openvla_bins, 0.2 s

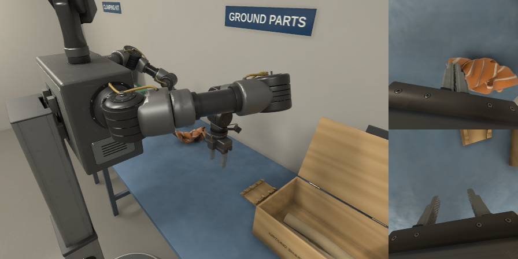R 97 129 985, 1 87 49, 59 39 -71, 58. L -132 -15 1431, 2 87 50, 80 -31 52, 2. Base. Camera 803, -1 -87 -49

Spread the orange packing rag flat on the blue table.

128 128 128 128 128 128 135 132 105 102 128 128 128 0 128 128 128
